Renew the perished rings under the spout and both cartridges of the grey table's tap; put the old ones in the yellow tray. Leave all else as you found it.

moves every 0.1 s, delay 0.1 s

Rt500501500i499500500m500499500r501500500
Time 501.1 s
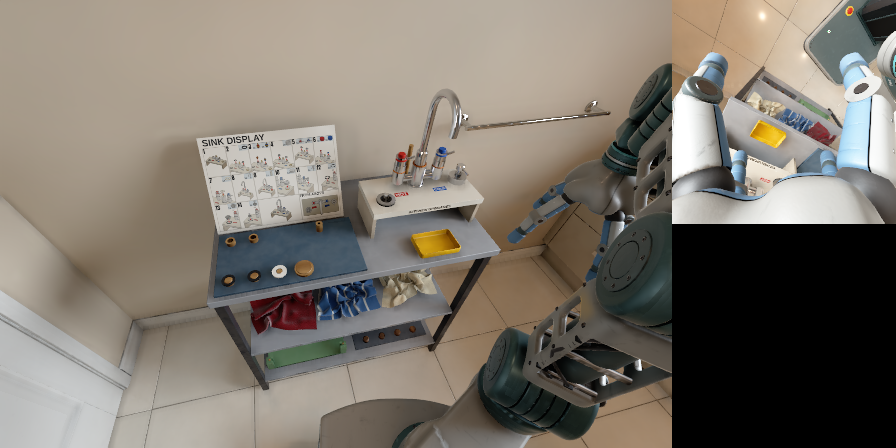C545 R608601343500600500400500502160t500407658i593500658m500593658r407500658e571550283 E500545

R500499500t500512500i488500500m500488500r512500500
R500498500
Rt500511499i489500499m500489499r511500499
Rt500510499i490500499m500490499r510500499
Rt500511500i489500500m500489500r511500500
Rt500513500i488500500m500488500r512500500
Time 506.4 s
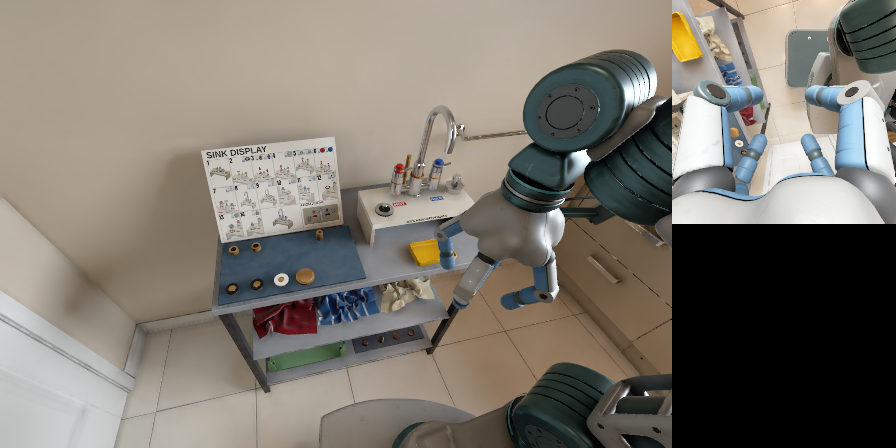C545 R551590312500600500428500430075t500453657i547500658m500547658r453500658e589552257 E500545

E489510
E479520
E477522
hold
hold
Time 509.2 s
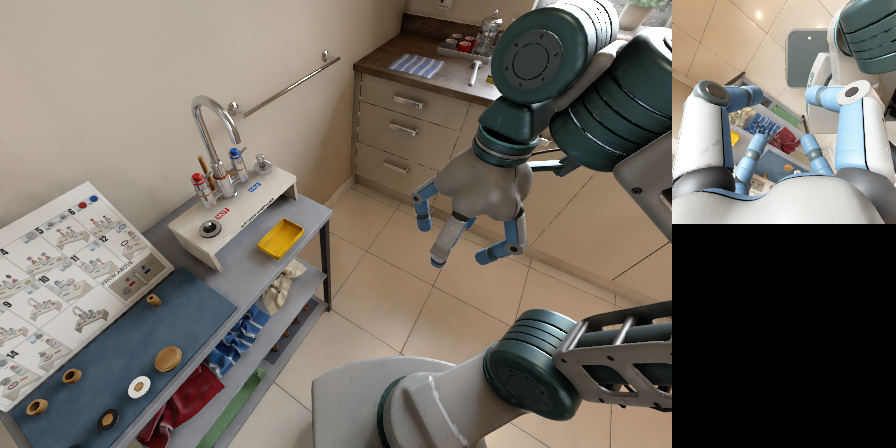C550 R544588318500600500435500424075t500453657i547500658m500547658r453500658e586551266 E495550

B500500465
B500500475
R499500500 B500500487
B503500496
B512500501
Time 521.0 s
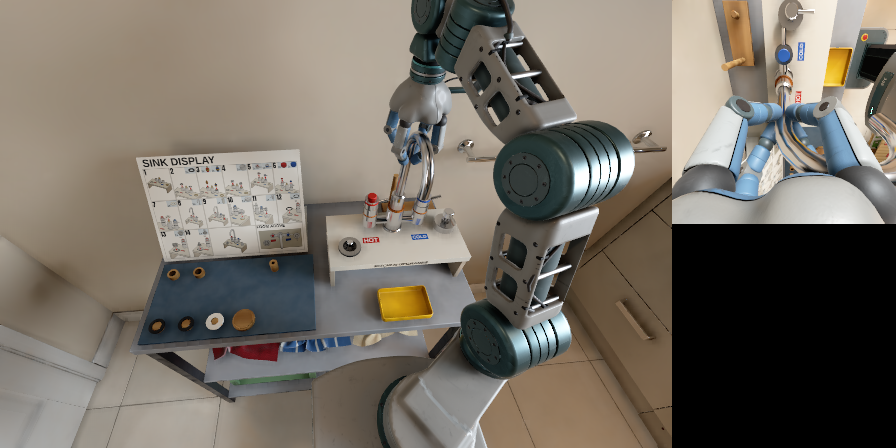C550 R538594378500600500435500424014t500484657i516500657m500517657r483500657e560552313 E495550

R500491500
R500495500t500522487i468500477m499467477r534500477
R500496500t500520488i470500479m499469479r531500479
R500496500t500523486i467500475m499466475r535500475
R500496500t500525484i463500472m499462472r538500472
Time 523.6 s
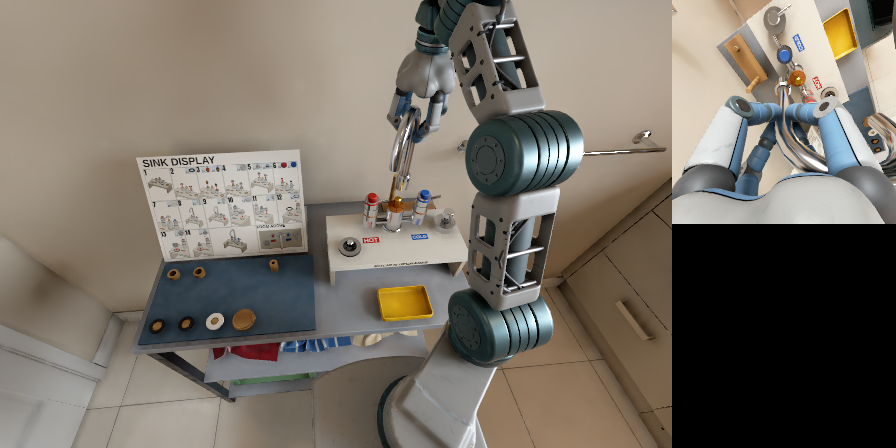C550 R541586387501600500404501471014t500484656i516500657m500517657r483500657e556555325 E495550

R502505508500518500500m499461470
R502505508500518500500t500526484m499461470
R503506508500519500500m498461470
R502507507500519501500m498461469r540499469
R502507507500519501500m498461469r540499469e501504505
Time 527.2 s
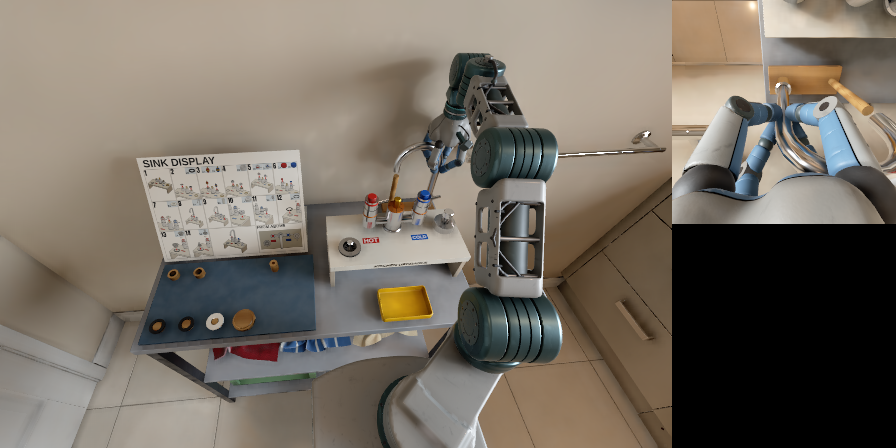C550 R574632417500600500424500565014t500484656i516500657m500517657r483500657e569572345 E495550

Rt499525485m498461469r540499469
R500500500t499525485m497461469r540499469
R500503500t499525485i462499470m497461469r540499469
R500506500t499525485i462499470m497461469r540499469
R500507500t499525485i462499470m497461469r540499469
R500506500t499525485i462499469m497461469r540499468
R500505499t499525485i462499469m497461469r540499468
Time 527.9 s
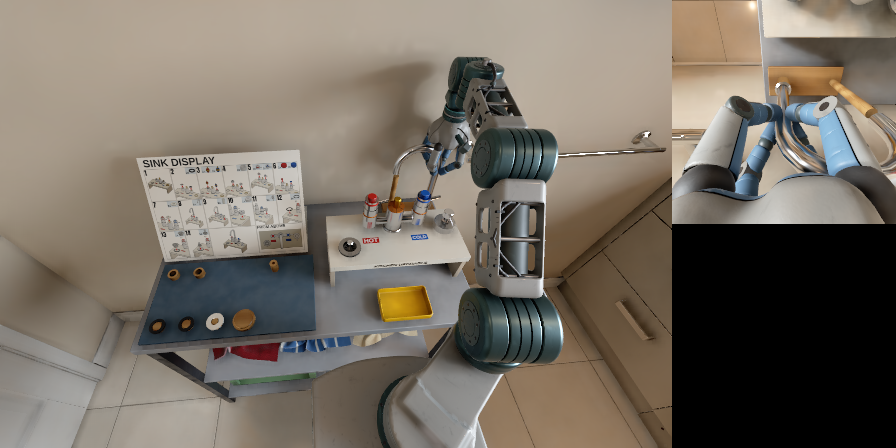C550 R574635417500600500424500566014t500484656i516500657m500517657r483500657e569572344 E495550

R500504499t499525485i462499469m497461469r540499468
Rt499525485i462499469m497461469r540499468
Rt499525485i462499470m497461469r540499469
Rt499525485i462499470m497461469r540499469
Rt499525485i462499469m497461469r540499468
Rt499525485i462499469m497461469r540499468
Rt499525485i462499469m497461469r540499468
R500500500t499525485i462499469m497461469r540499468
Rt499525485i462499469m497461469r540499468
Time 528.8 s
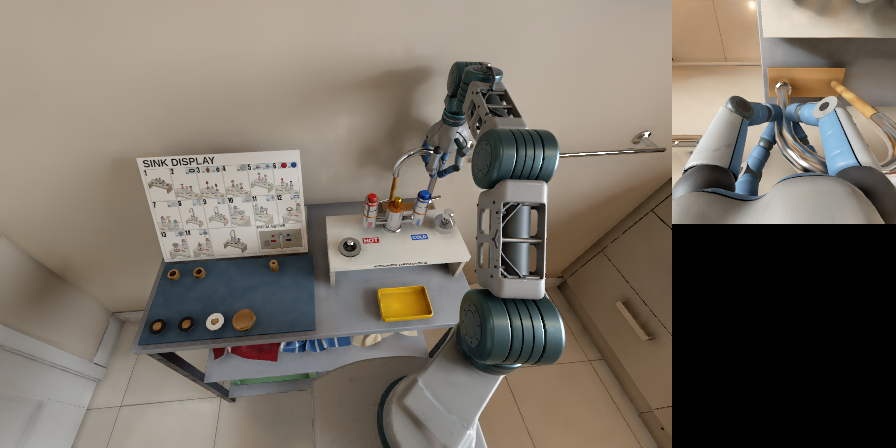C550 R574637416500600500424500565014t500484656i516500657m500517657r483500657e569572344 E495550

R500501500t499525485i462499470m497461469r540499469
Rt499525485i462499470m497461469r540499469
Rt499525485i462499470m497461469r540499469
Rt499525485i462499469m497461469r540499468
Rt500513493i479499487m498478487r523499487
Rt500501500i500500501m500501500r500500501
Rt500498500i502500500m500502500r498500500
Rt500496500i504500500m500504500r496500500
Rt500490500i511500499m500510500r490500499
Rt500478500i523500499m500521500r478500499
R500500500t500482500i519500500m500517500r482500499
Rt500489500i512500500r489500500
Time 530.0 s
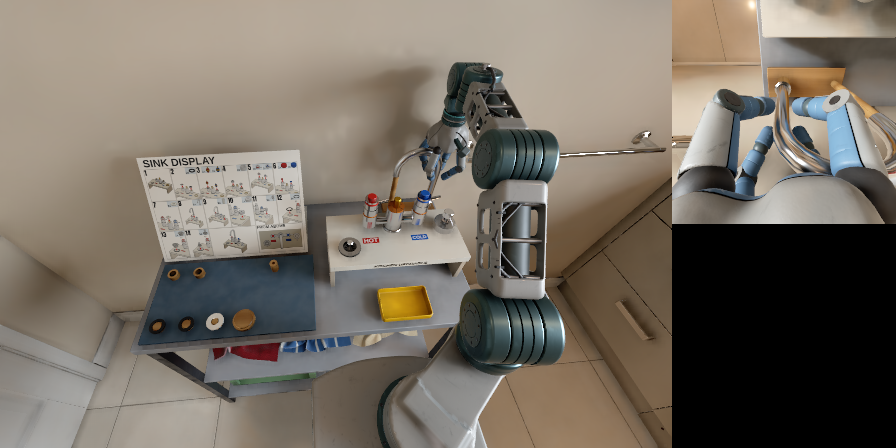C550 R574637416500600500424500565046t500467657i531500657m500532658r468500657e570572344 E495550

Rt500498500
hold
hold
Rr501500500
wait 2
R502491500
R504481500
R506472501
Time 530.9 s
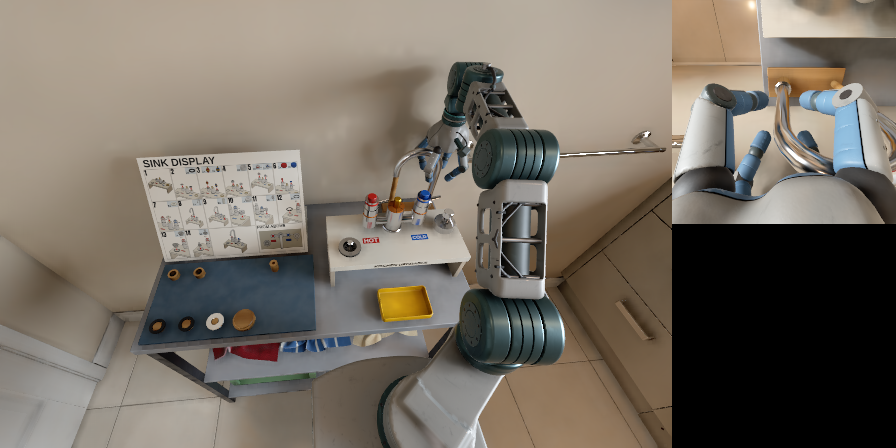C550 R574636416500600500424500565058t500462657i539500657m500538657r462500657e570572344 E495550

R507467500e503506506
R509462497e502503504
R510462489e502495498
R507472473
R501486458t500499500i501500500
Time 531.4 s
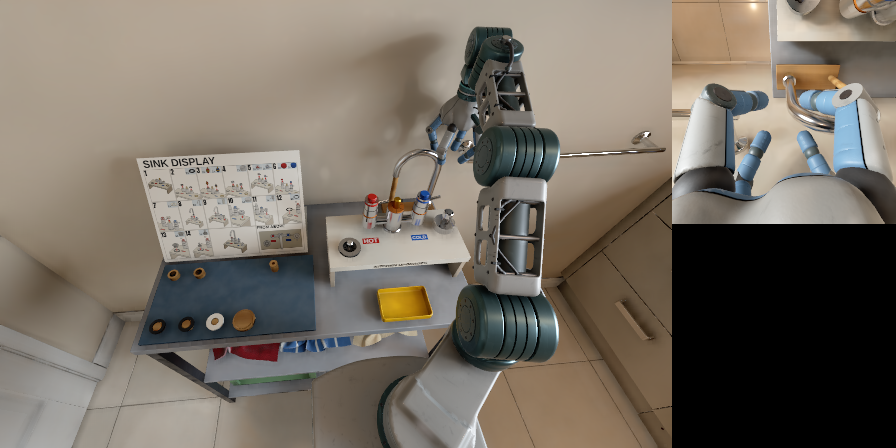C550 R578620415500600501424499566058t500462657i539500657m500539657r462500657e570571345 E495550

R489495454t500505499i492500498m500491498r508500498
R472499460t500502500i498500500m500498500r502500500e493474457
R458501468t500508498i488500497m500488497r512500497e485477466
R454501472t500499501i502500501m500501501r498500501e488486474
R455500474499500500500i502500501m500503501e492495479
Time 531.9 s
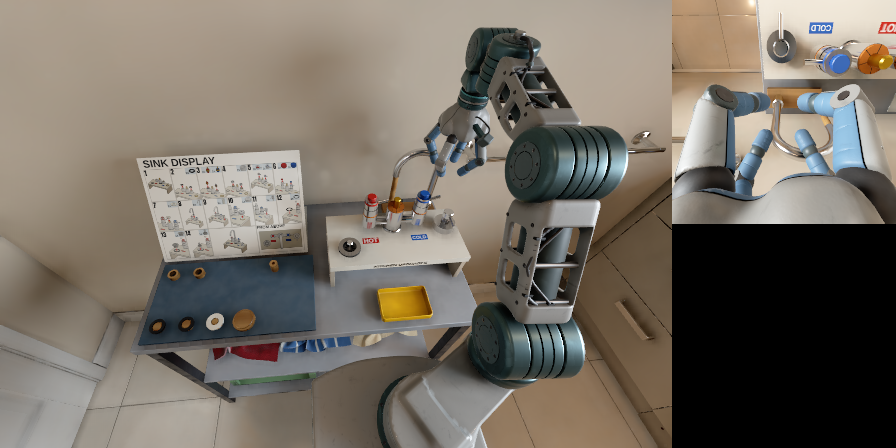C550 R568615395500600501424500565050t500465657i534500656m500534656r466500656e569557322 E495550

R456501474i505500502
R458502477
R462502480e495498488
R470505483e496500492
R477508487e497501494
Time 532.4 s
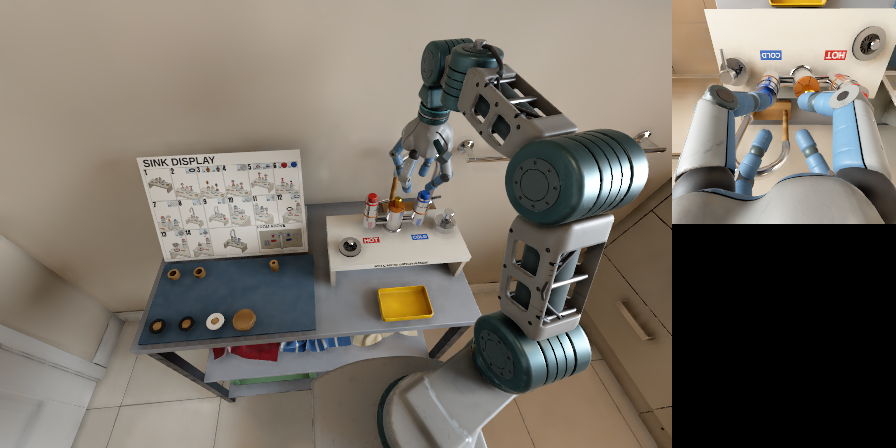C550 R546615382501600501424500565054t500464658i536500657m500536657r464500657e564554312 E495550

R485511493
R492513496
R498508498
hold
R500500500
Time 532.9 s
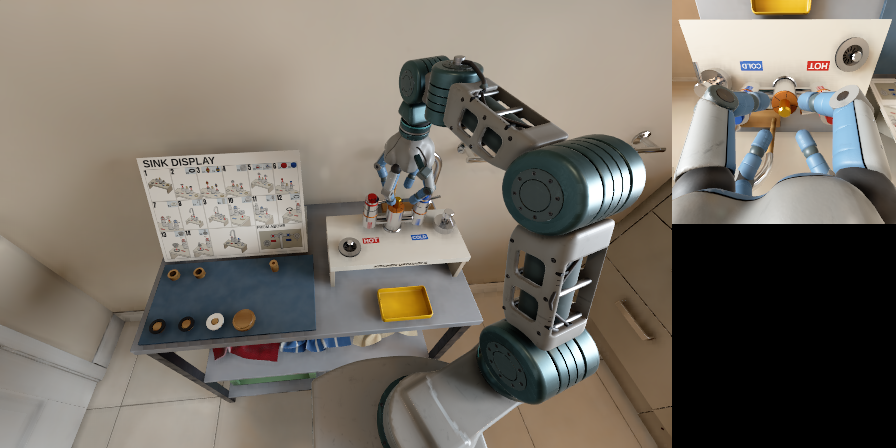C550 R538621378500600500424500565054t500463658i536500657m500536657r464500657e563555310 E495550

hold
R500501501
R500508500
R500516500
R500522500
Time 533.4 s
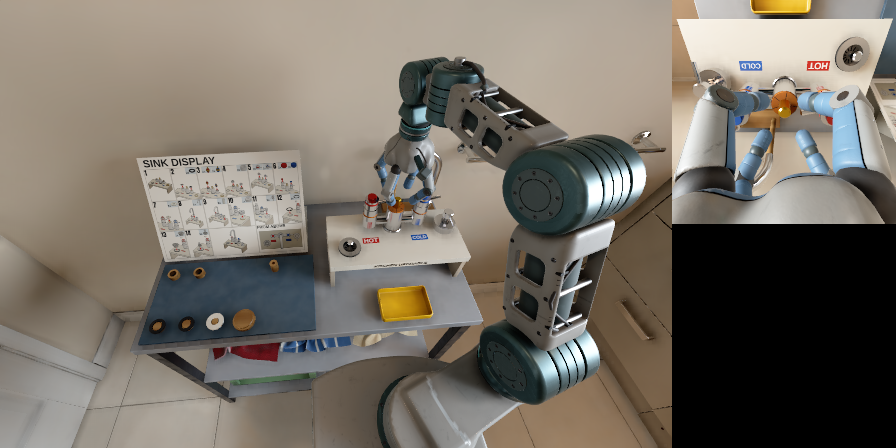C550 R538622378500600500424500565054t500463658i536500657m500536657r464500657e563555311 E495550

R500523500
R500519500
R500514500
R500508500
hold
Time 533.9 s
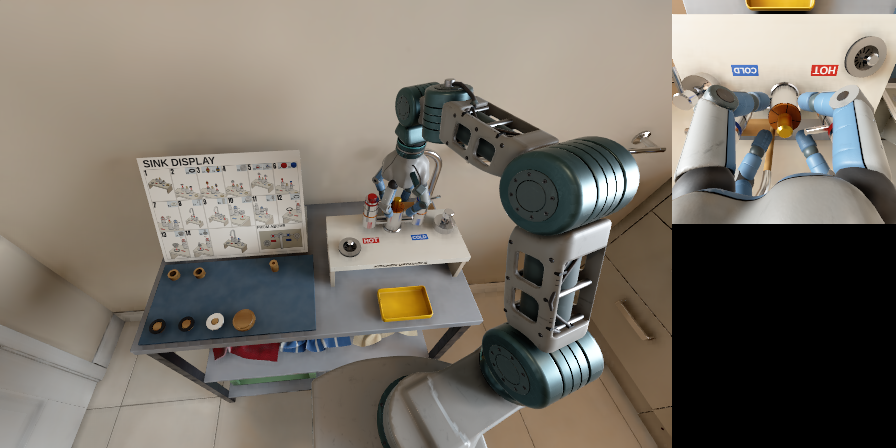C550 R538632378500600500424500565054t500463658i536500657m500536657r464500657e563556311 E495550

hold
Rt500505500i495500500m500496500r504500500
hold
Rt500505500m500495500r504500500
Rt500505500i495500500m500495500r504500500
Rt500505500i495500500m500496500r504500500
